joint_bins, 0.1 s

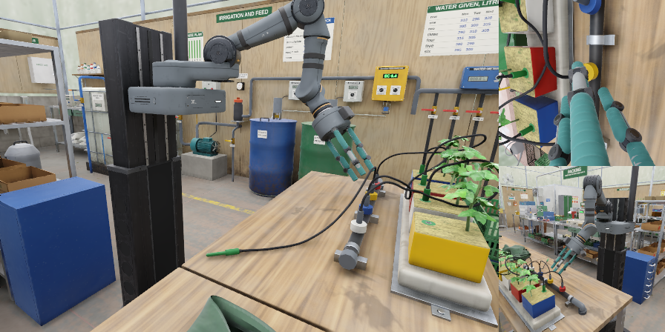R joints -33 13 57 125 52 -52 48, 648 119 117, 64 -22 -74, -65 -66 -37, 46. Torso joints 864. Base. Camera 724 -691 320, -46 85 -25, 87 49 2

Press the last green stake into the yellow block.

127 128 126 130 129 127 129 91 128 128 128 128
